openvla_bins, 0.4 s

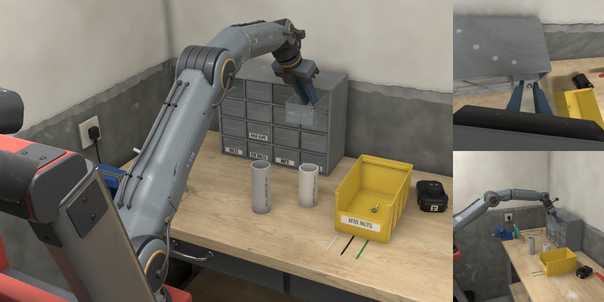R 254 -150 1686, 42 60 68, 71 25 -66, 25. Camera 894, -5 -89 -45

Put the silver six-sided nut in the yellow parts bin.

128 129 124 124 146 155 49
